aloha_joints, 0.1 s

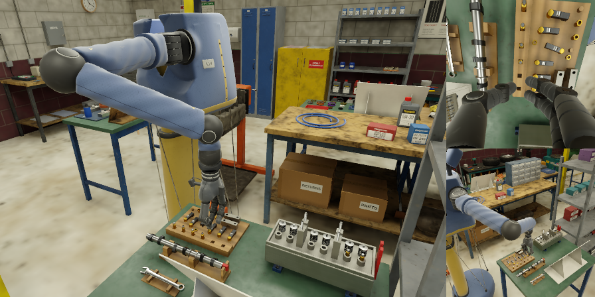R joints 94 72 -121 118 -65 -12 31, 548 -493 110, 0 -1 -100, -21 98 -1, 15, tips 0 -20 177, 15 18 178, -15 18 178. Torso joints 888. Camera 1124 -1099 763, -59 70 -41, 77 64 -2
[1.642, 1.256, -2.118, 2.056, -1.136, -0.209, 0.544, 0.10, 0.000, -0.020, 0.177, 0.015, 0.018, 0.178, -0.015, 0.018, 0.178, 0.888]

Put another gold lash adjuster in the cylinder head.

[1.608, 1.291, -2.132, 2.073, -1.105, -0.243, 0.517, 0.10, 0.000, -0.020, 0.177, 0.015, 0.019, 0.178, -0.015, 0.018, 0.178, 0.888]
